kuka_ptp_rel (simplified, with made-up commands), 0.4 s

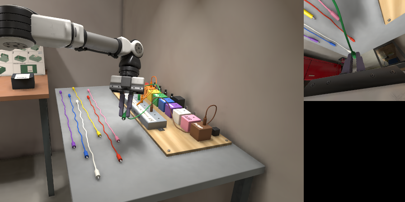R joints 41 110 -103 91 -90 102 -39, 784 -91 141, -4 -53 -85, 100 -10 1, 12. Torso joints 624. Base. Camera 839 -816 443, 4 94 -33, 100 -2 6

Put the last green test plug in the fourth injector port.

PTP_REL {A1 2.82, A2 3.36, A3 9.92, A4 4.46, A5 13.19, A6 2.89, A7 14.04}
GRIP(0.1)
